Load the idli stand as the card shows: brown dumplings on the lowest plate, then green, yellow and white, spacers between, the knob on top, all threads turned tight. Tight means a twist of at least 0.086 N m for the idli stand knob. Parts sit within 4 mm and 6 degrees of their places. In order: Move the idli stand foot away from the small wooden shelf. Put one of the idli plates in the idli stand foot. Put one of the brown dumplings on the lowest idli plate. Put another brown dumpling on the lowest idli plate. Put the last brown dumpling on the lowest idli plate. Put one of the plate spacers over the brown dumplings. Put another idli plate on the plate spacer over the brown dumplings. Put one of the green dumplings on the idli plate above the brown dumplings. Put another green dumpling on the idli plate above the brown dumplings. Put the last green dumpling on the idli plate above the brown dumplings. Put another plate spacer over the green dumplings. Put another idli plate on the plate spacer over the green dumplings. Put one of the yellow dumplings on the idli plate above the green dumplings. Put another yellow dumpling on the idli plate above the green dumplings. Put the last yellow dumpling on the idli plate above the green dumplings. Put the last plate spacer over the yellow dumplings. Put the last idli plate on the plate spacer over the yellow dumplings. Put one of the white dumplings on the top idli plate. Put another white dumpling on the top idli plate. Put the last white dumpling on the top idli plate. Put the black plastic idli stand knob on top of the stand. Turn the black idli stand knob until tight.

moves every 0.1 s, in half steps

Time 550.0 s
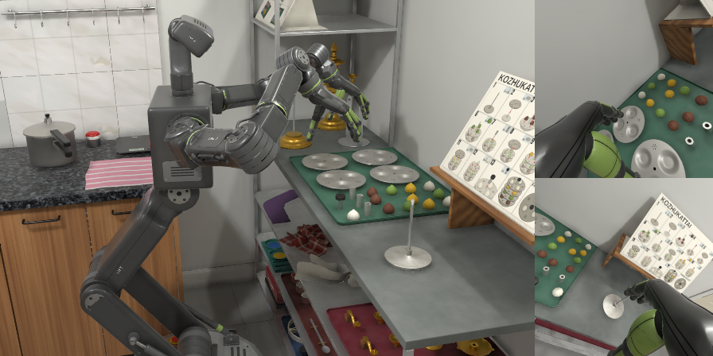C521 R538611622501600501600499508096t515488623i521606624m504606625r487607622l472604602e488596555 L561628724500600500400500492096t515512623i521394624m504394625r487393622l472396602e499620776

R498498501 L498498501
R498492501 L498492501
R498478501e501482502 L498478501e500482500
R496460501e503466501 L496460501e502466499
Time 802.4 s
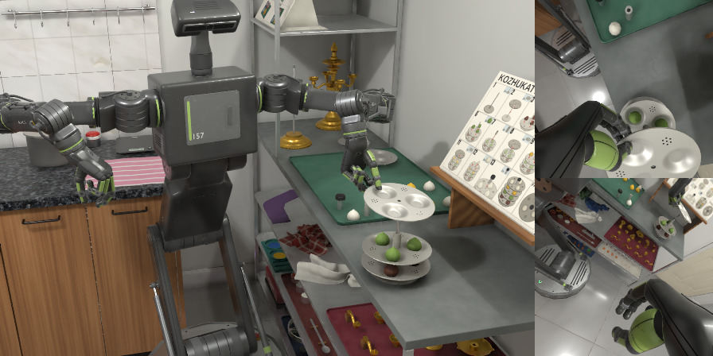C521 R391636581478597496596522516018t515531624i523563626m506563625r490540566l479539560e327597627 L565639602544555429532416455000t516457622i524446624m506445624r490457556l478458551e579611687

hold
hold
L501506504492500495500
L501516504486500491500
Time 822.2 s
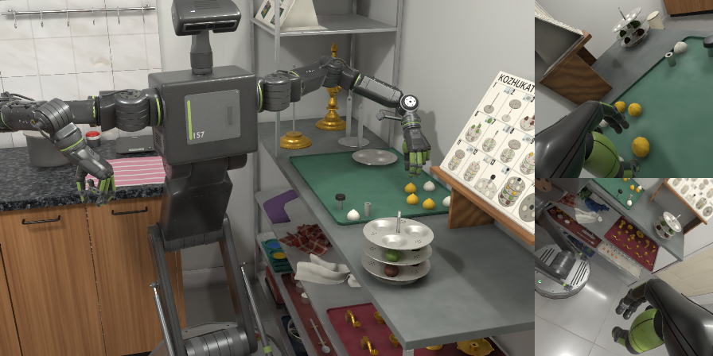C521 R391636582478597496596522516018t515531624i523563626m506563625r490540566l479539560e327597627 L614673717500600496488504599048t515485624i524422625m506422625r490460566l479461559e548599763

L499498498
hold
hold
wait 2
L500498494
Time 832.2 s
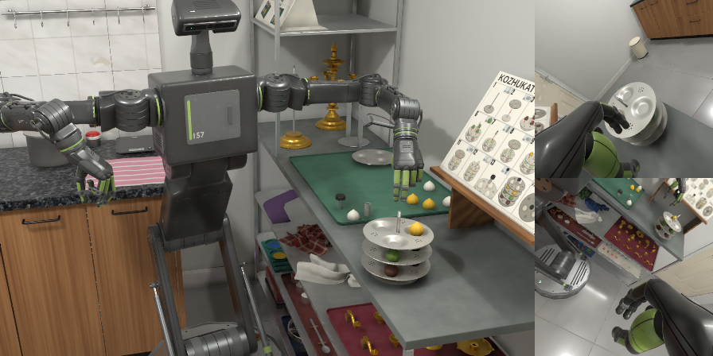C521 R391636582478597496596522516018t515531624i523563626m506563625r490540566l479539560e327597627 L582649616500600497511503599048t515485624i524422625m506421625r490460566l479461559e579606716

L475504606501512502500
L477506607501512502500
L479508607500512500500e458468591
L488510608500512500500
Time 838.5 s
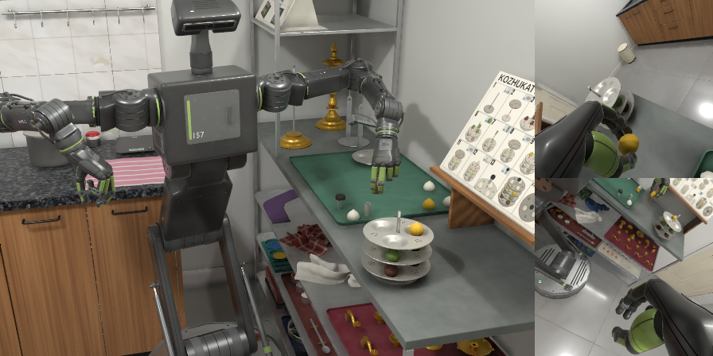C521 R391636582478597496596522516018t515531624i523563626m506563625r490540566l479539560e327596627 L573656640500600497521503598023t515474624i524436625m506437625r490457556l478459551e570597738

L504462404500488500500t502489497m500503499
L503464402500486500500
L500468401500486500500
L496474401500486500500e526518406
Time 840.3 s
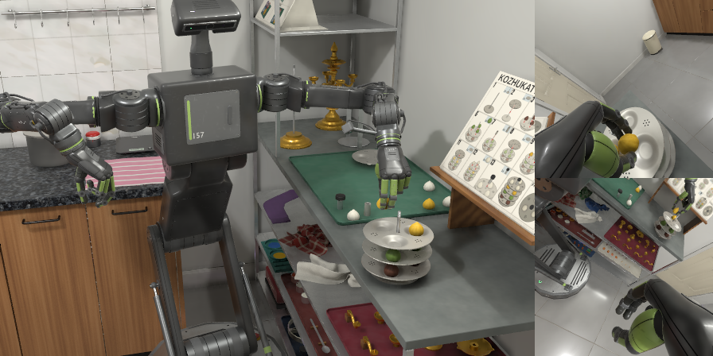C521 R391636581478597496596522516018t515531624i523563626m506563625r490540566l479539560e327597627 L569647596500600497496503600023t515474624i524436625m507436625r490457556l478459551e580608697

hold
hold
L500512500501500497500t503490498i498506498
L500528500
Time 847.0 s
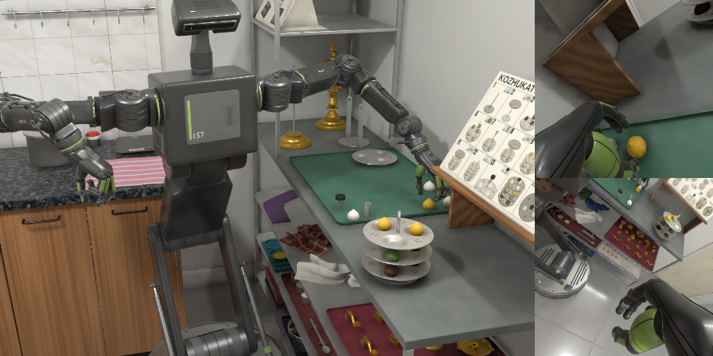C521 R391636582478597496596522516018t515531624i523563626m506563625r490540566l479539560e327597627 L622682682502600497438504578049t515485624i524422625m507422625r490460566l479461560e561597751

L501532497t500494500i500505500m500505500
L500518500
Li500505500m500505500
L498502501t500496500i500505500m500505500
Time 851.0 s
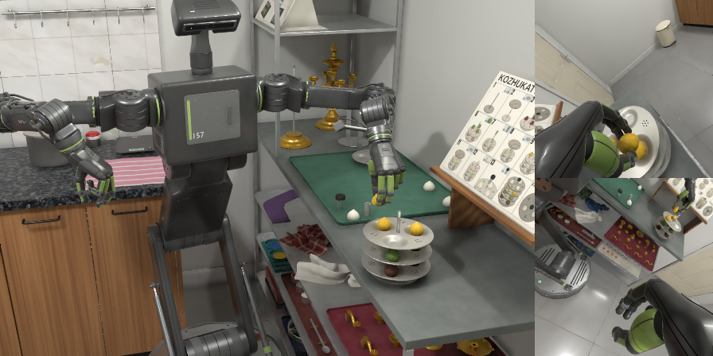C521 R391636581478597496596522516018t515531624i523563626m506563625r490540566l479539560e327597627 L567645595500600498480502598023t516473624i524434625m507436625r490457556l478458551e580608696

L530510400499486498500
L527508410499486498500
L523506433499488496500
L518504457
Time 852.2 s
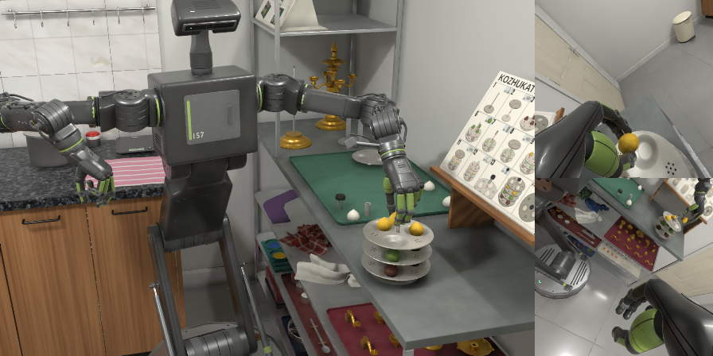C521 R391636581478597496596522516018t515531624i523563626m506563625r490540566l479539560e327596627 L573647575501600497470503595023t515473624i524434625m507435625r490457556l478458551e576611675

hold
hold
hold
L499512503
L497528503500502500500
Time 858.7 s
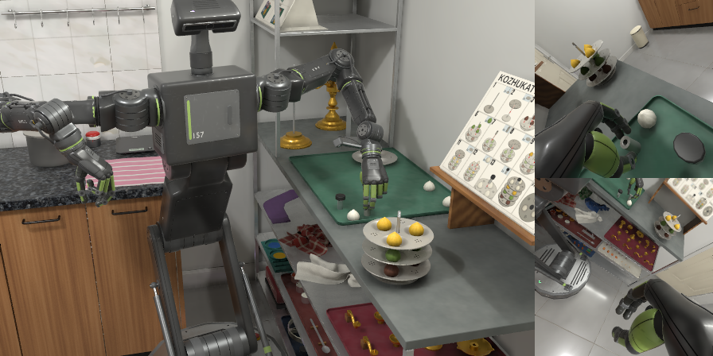C521 R391636582478597496596522516018t515531624i523563626m506563625r490540566l479539560e327597627 L572682671500600496501504600026t515474624i524433625m506434625r490459566l478461560e555593756

L500502500t500497500i500504500m500505500
L500504500t500497500i500504500m500505500
Lt499497500i500504500m500505500
L499502498t499497500i500504500m500505500
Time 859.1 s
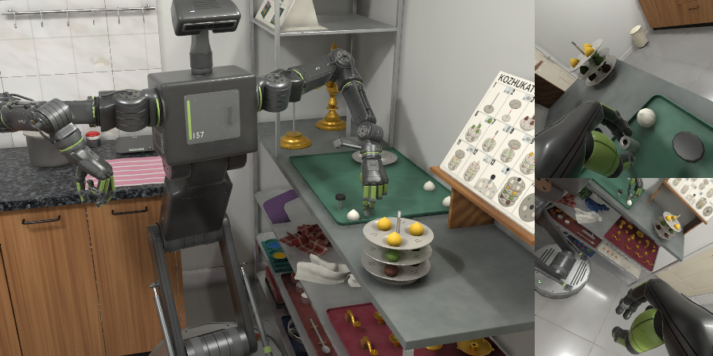C521 R391636582478597496596522516018t515531624i523563626m506563625r490540566l479539560e327597627 L572683671500600496500504600017t515471624i524438625m506440625r490459566l478461560e555593756

Lt500497500i500504500m500505500
Lt500497500i500504500m500505500
L500500500t500501500i500501500m500501500
Lt501495499i499501499m500502499l500500499
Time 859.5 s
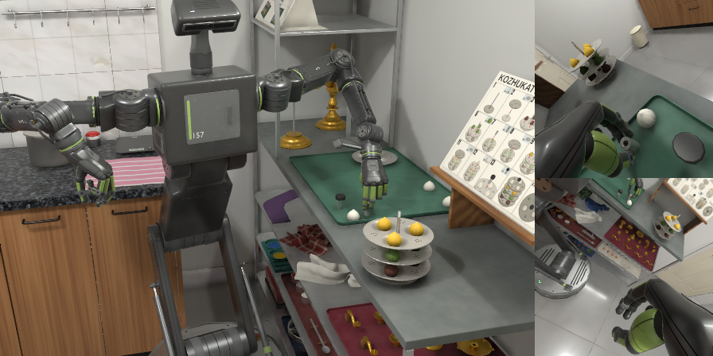C521 R391636582478597496596522516018t515531624i523563626m506563625r490540566l479539560e327597627 L572683671500600496501504600014t515471624i524441626m506443626r490459566l478461560e556593756

L500498500t501490497i499503498m500503497r500500497l501500497
L500484500t501486496i499505498m500505497
L501464497t501488497
L501440487i499506498m500506498r500500497l501500497
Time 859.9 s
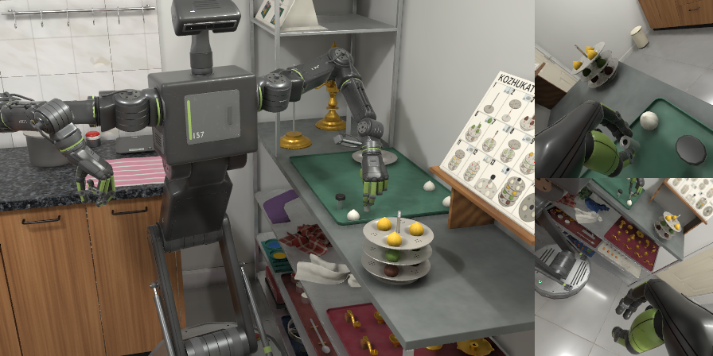C521 R391636582478597496596522516018t515531624i523563626m506563625r490540566l479539560e327597627 L572678671500600496500504600012t515468624i524440625m506442625r490460563l479461557e554592757

L504426471
L504434443500504500500r500500497e518504485
L508448420500506500500t500491498i499505499m499505498r499500497l500500498e541518463
L509456407500506500500l500500498
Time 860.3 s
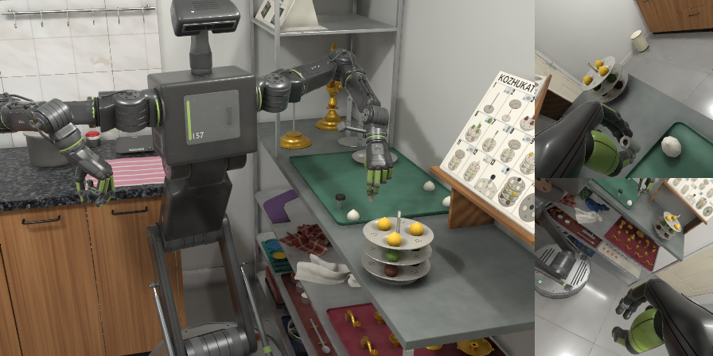C521 R391636582478597496596522516018t515531624i523563626m506563625r490540566l479539560e327597627 L573665658500600496503504600012t515468624i524440625m506443625r490460559l479461554e557592754

L508458405500506500500r500499497l500499498
L508460405498506501500t500493498i499504499m500504498r500499498l500499498
L509460407498506501500
L507460407500506500500r499499499l500499499
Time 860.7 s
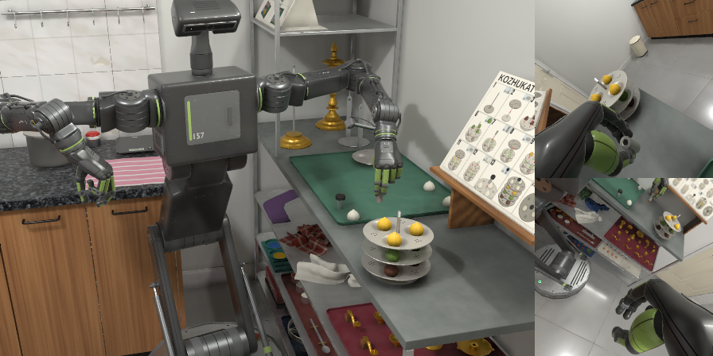C521 R391636582478597496596522516018t515531624i523563626m506563625r490540566l479539560e327597627 L575657637499600495508505600012t515469624i523440625m506443625r490459557l479460552e569598740

L506460405500506500500
L506458405499508498500
L507458407499508498500r500498499l500499499e533520408
L507458407500506500500e527512404
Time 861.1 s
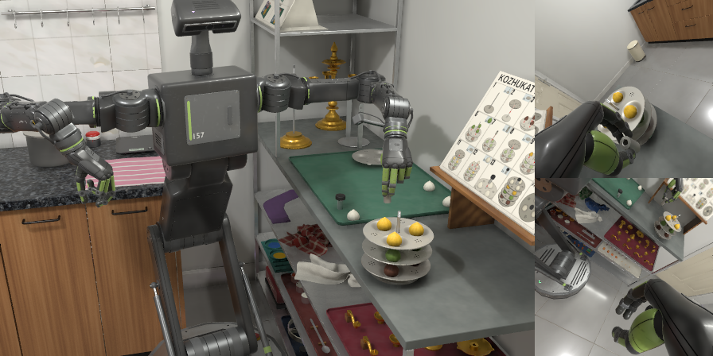C521 R391636582478597496596522516018t515531624i523563626m506563625r490540566l479539560e327597627 L576648617499600496513504599012t515469624i523440625m506443625r490457556l478459551e577604721

L507460407500506500500e520506407
L505460408497506499500
L506458410497506499500
L505460414499506498500t500490497i500505498
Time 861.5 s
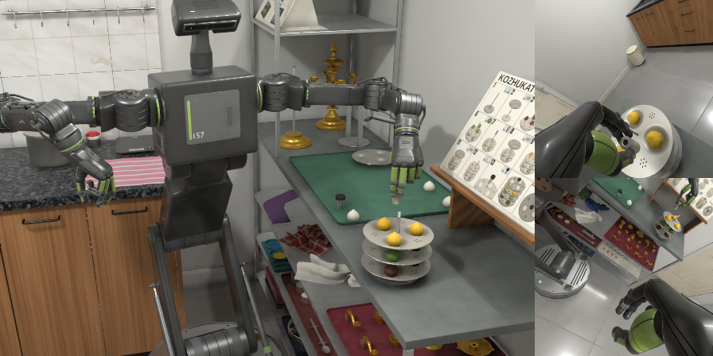C521 R391636581478597496596522516018t515531624i523563626m506563625r490540566l479539560e327597627 L577641599498600495517505598012t515469624i523440625m506443625r490457556l478458551e580605700

L505464423499504498500t500489497m500505498
L503472441499504498500i499506498
L503480463
L502488484t500491497i499504499
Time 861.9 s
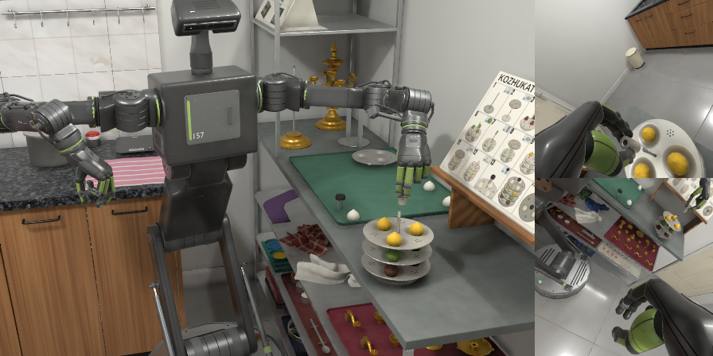C521 R391636581478597496596522516018t515531624i523563626m506563625r490540566l479539560e327597627 L578635585499600496520504598012t515468624i524441625m507443625r490457556l478458551e579604685

L501494497498500501500t500493498m499504498
hold
Li499504499
L499500503
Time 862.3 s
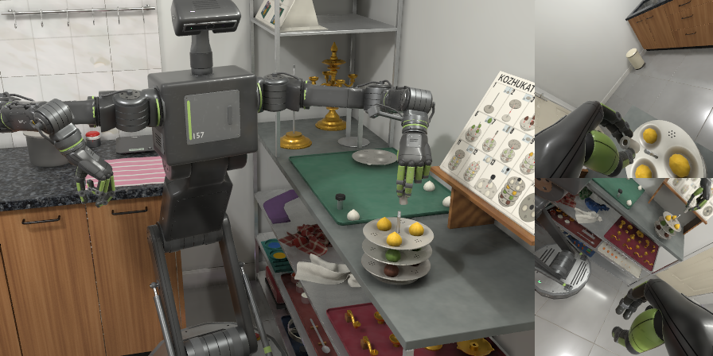C521 R391636582478597496596522516018t515531624i523563626m506563625r490540566l479539560e327597627 L578635585498600495520505598012t515468624i524441625m506443625r490457556l478458551e579604684

L496506506
L493512509499500498500
L492514512
L492512512
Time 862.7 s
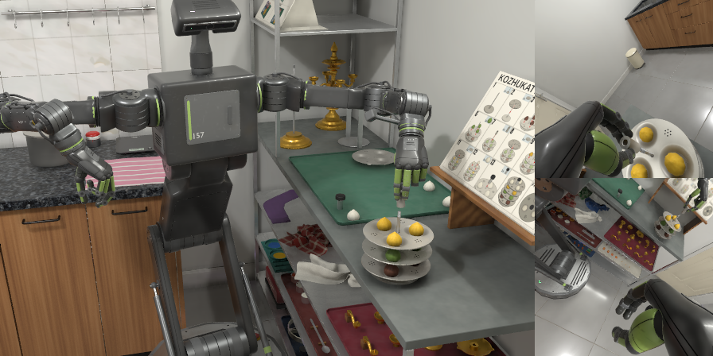C521 R391636581478597496596522516018t515531624i523563626m506563625r490540566l479539560e327597627 L577637586499600495520505598012t515468624i524440625m506443625r490457556l478458551e579605686

L497512508
L499512503
L501510497
L502510495
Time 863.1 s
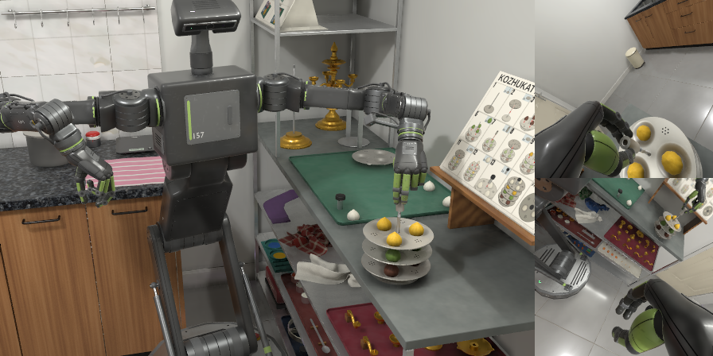C521 R391636581478597496596522516018t515531624i523563626m506563625r490540566l479539560e327597627 L577640586499600495520505598012t515468624i524440625m506443625r490457556l478458551e579606686

L502510499
L500508504
Lt500492497i499505498
Lt500493498i499504498
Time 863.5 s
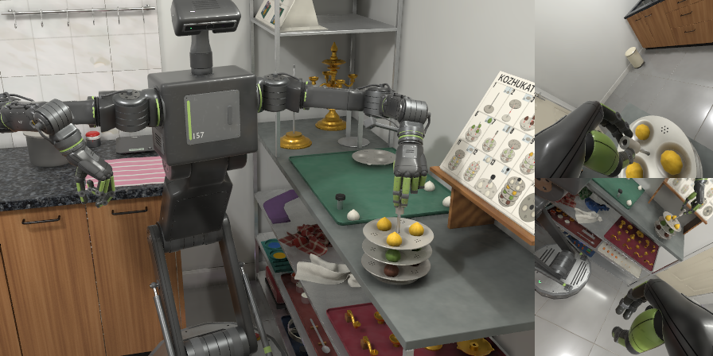C521 R391636581478597496596522516018t515531624i523563626m506563625r490540566l479539560e327597627 L577642586499600495520505598012t515468624i524441625m506443625r490457556l478458551e579607686

Lm500503499
hold
hold
hold
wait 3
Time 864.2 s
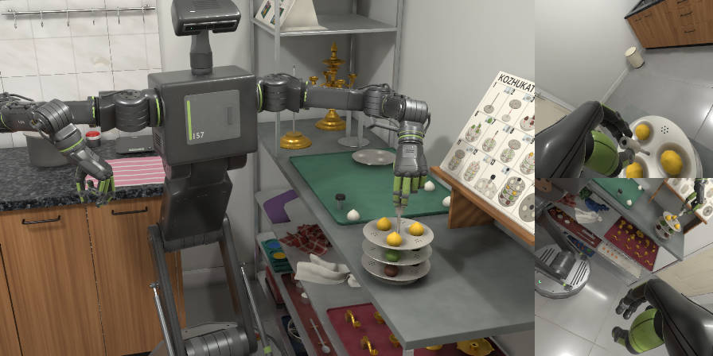C521 R391636581478597496596522516018t515531624i523563626m506563625r490540566l479539560e327597627 L577642586499600495520505598012t514469624i523441625m506442625r490457556l478458551e579607686

L498512501
L499530503
L499544503e500506506
L499548503e500510504
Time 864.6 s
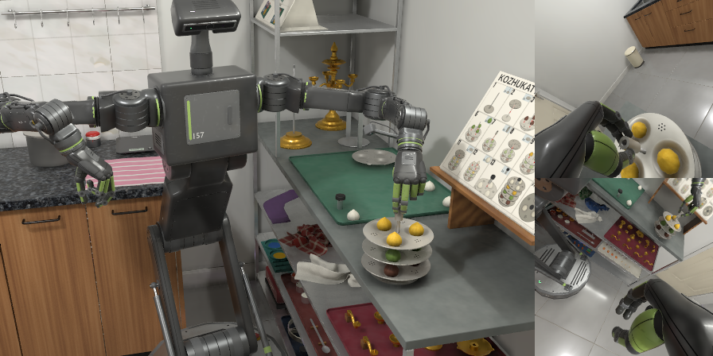C521 R391636581478597496596522516018t515531624i523563626m506563625r490540566l479539560e327597627 L577648586499600495520505598012t514469624i523441625m506442625r490457556l478458551e579608687

L499540503
L499528503t500495499i500503500
L501512502t500498500i500501500m500501500
Lt500501500i500499500m500499500
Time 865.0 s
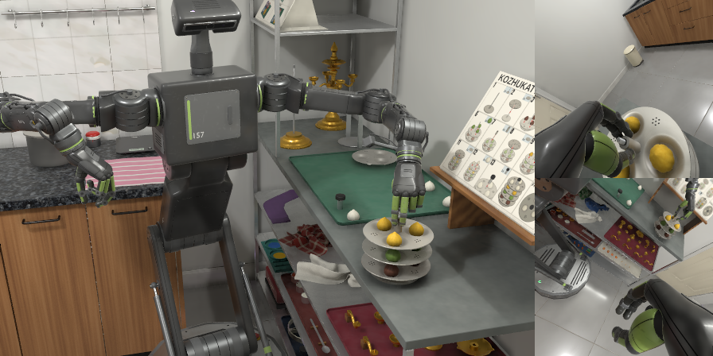C521 R391636581478597496596522516018t515531624i523563626m506563625r490540566l479539560e327596627 L577654586499600495520505598012t514469624i524440625m506442625r490457556l478458551e579610687

Lt500503500i500497500m500497500
L499498503t500505500i500495500m500495500
Lt501507500i500493500m500489500r500502504l500502504
Lt501503500m500492500r500501503l500501503
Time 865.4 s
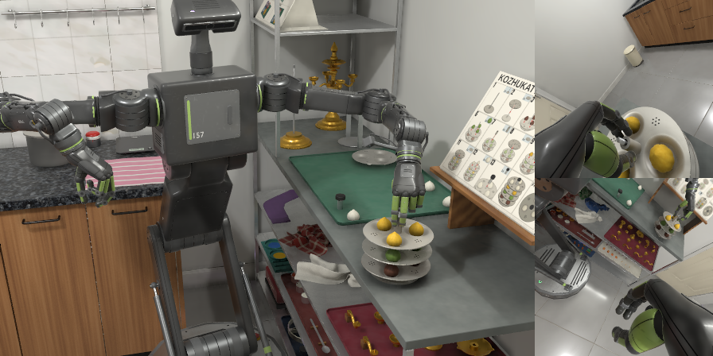C521 R391636582478597496596522516018t515531624i523563626m506563625r490540566l479539560e327596627 L576654586499600495520505598023t514474624i524435625m506436626r490457556l478459551e579610687

Lr500502507l501502506
Lr500501504l501501503
Lr500500504l500500502
Lr500500502l500500502
Lr500500502l501501502
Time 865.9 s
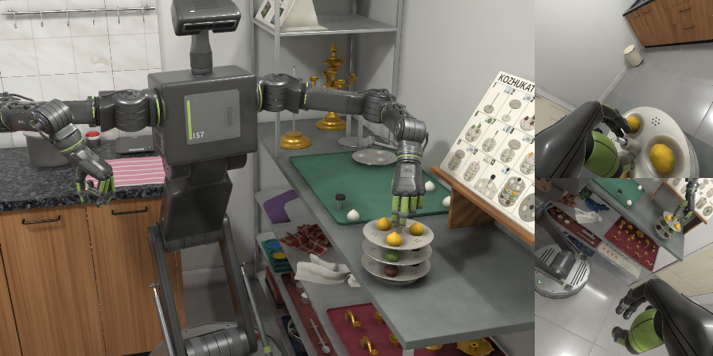C521 R391636581478597496596522516018t515531624i523563626m506563625r490540566l479539560e327596627 L577654586499600495520505598028t515475624i524432625m506432626r490459564l478460557e579610687

Lr500500502l501501503
L499494503r500500502
L499482503r500501501
L503468501r500501501
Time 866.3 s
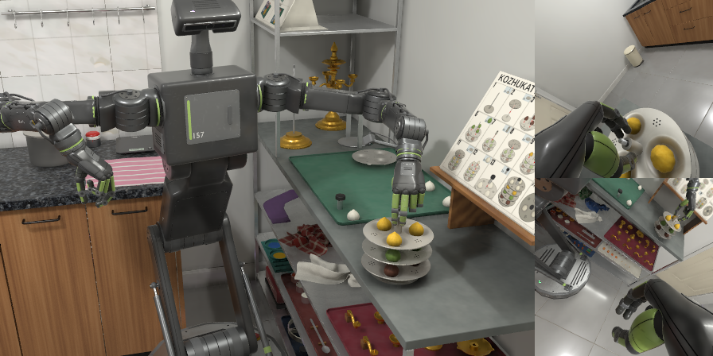C521 R391636581478597496596522516018t515531624i523563626m506563625r490540566l479539560e327596627 L576653586499600495520505598028t515475624i524432625m506432626r490459566l479461559e579610687

L516452498
L531440497500498500500t500507500i500493500m500494499
L533438507500494500500t500509500i500491500m500492499
L521450522500490500500m500493500
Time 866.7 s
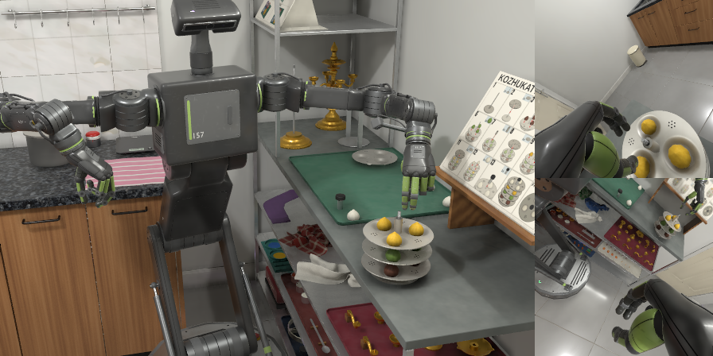C521 R391636581478597496596522516018t515531624i523563626m506563625r490540566l479539560e327596627 L582641587499600495517505598041t515481624i524425625m506425625r490460566l479461559e579607686

L487472539500484500500
L455496550502478499500
L442522544502474499500
L446538527503474501500
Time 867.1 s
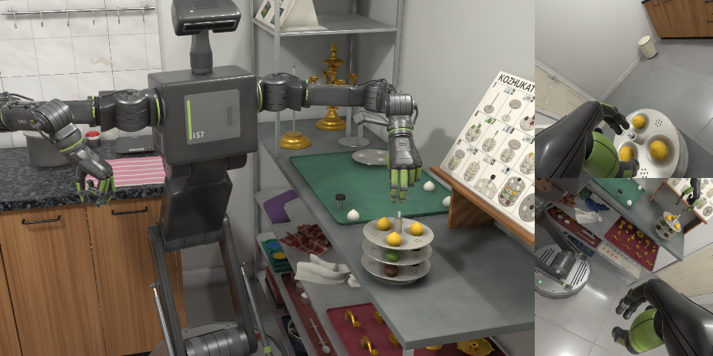C521 R391636582478597496596522516018t515531624i523563626m506563625r490540566l479539560e327596627 L574642595501600496501504600045t515484624i524423625m506424625r490460566l479461559e580605696

L459538511503482501500
L475528503502490499500e500500500
L488514502
L497502503500498500500
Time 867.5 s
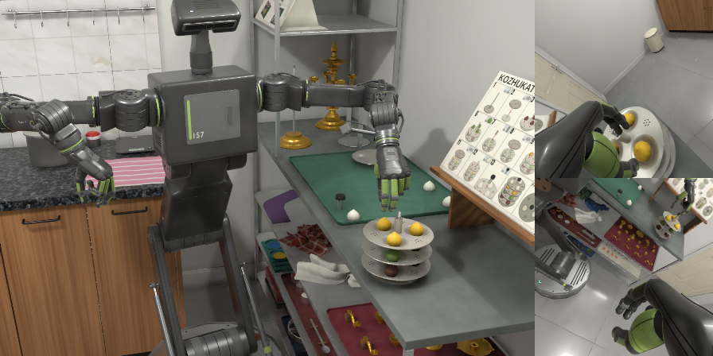C521 R391636581478597496596522516018t515531624i523563626m506563625r490540566l479539560e327596627 L569647596501600497494503600045t515484624i524423625m506424625r490460566l479461560e580606697

L499498503
L499498503
L499500503
L501514502501500502500
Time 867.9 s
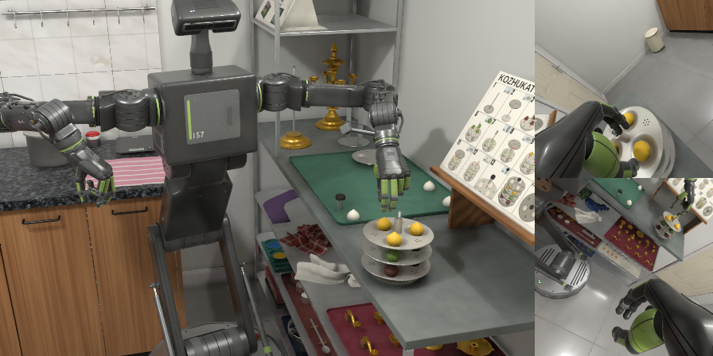C521 R391636581478597496596522516018t515531624i523563626m506563625r490540566l479539560e327596627 L569647596501600497493503600045t515484624i524423625m506424625r490460566l479461559e580606697

L503530501
L503540501
L501542502
L501536502
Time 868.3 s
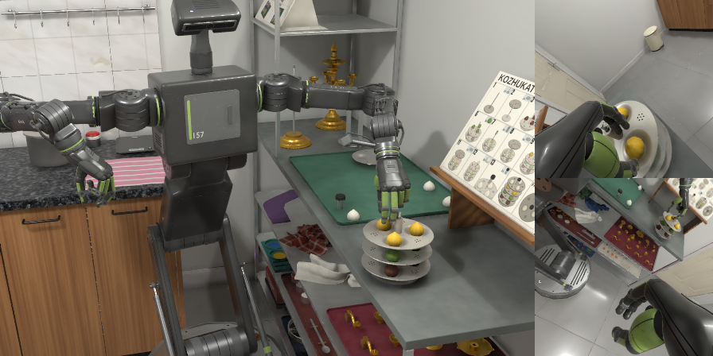C521 R391636581478597496596522516018t515531624i523563626m506563625r490540566l479539560e327596627 L569656596500600497493503600045t515484624i524423625m506424625r490460566l479461560e580608697

L500530504
L499516503
hold
hold
Lt500495500i500505500m500505500
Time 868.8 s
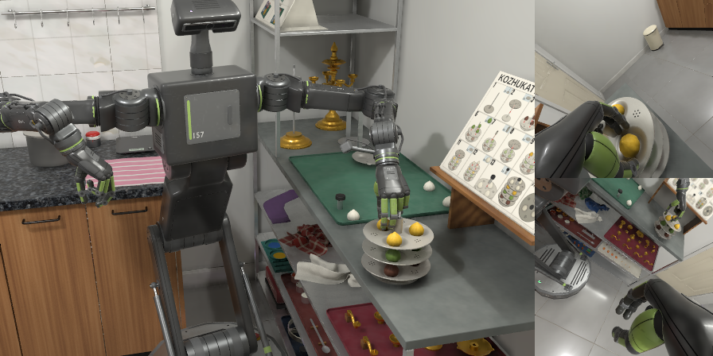C521 R391636581478597496596522516018t515531624i523563626m506563625r490540566l479539560e327596627 L569660596500600497493503600045t515484624i524423625m506424625r490460566l479461560e580610697

hold
Li500505500m500505500
Lt500496500i500505500m500505500
Li500504500m500504500
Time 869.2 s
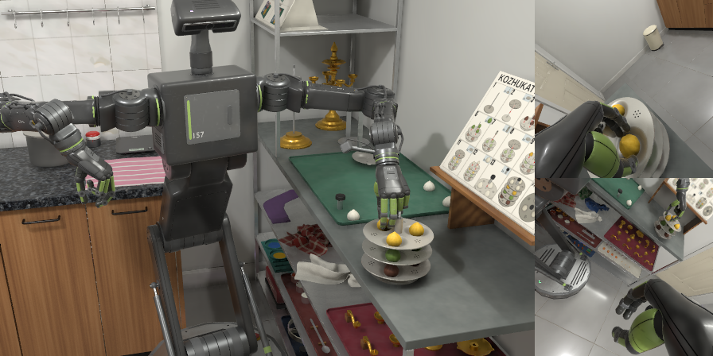C521 R391636581478597496596522516018t515531624i523563626m506563625r490540566l479539560e327596627 L569659596500600497493503600035t515479624i524429625m506429625r490460566l479461560e580610697

Lt500497500i500504500
Lt500497500i500502500
Lt500499500m500501500
Lt500496499i500502499m500503499r500500498l500499498
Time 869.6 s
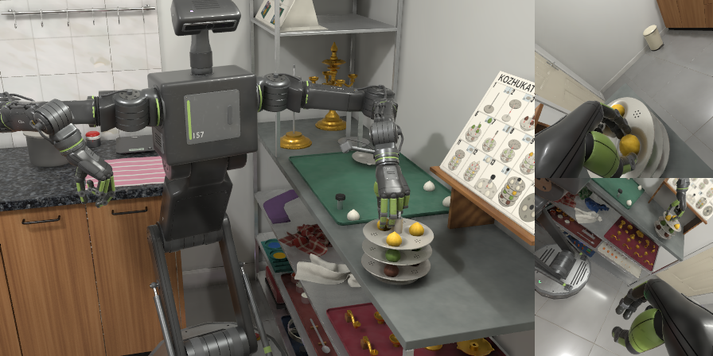C521 R391636581478597496596522516018t515531624i523563626m506563625r490540566l479539560e327596627 L569659596500600497493503600028t515475624i524433625m506432625r490460566l479461560e580610697

Lt500496499m500503499r500500497l501500497
Lt500498500i500501500
L499496503r500500497l500500498
L498494501
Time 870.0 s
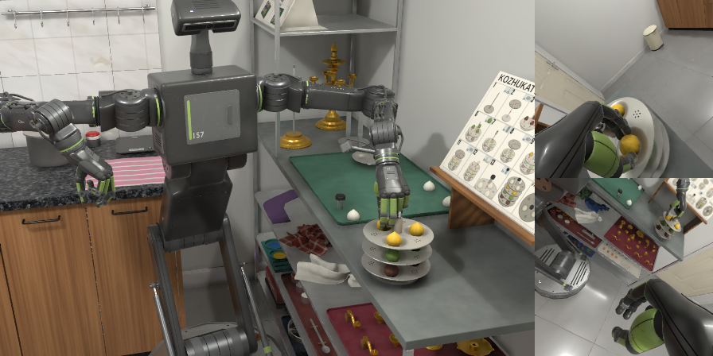C521 R391636581478597496596522516018t515531624i523563626m506563625r490540566l479539560e327596627 L569659596500600497493503600025t515474624i524434625m506434625r490460563l479461557e580610697

L496496501t500498500i500501500m500502500r500499498l500499499
L496500501
Lt500499500m500501500r500500501
L498500501t500502500i500498500m500498500l500501501
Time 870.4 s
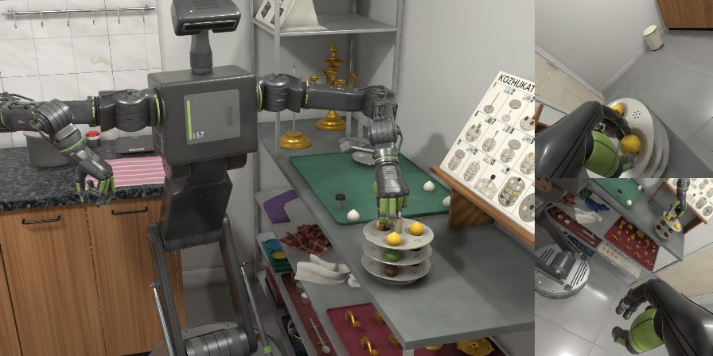C521 R391636581478597496596522516018t515531624i523563626m506563625r490540566l479539560e327596627 L569659596500600497493503600024t515473624i524435625m506434625r490459561l479460556e580610697

Lt500504500i500496500m500496500
Lt500506500i500494500m500494500
Lt500506500i500493500m500493500r500500502l500500501
Ll501500502
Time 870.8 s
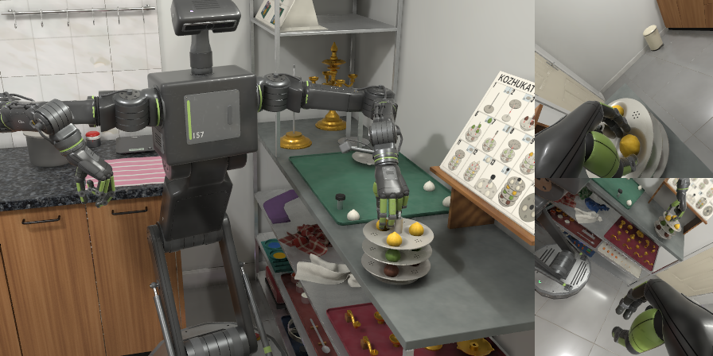C521 R391636581478597496596522516018t515531624i523563626m506563625r490540566l479539560e327596627 L569659595500600497493503600033t515478624i524430625m506430625r490460563l478461557e580610697

Lt500502500r500500502
Lr500500502l500500502
hold
hold
L499478503
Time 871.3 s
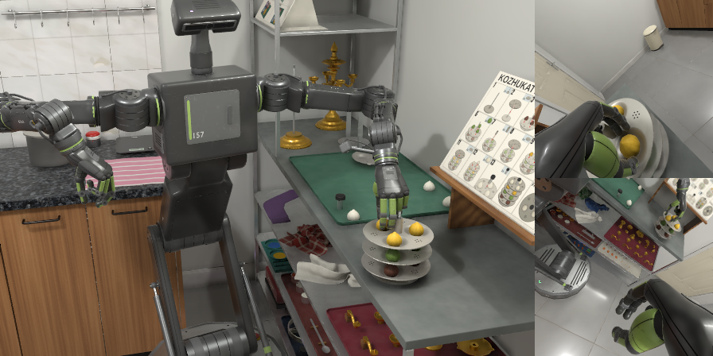C521 R391636581478597496596522516018t515531624i523563626m506563625r490540566l479539560e327596627 L569659596500600497493503600040t515481624i524426625m506426625r490460566l478461559e580610697

L500458506t500495500i500504500m500504500
L502442527500504500500
L505444552503508501500m500504500
L509466578503514501500t500496500i500504500m500504500
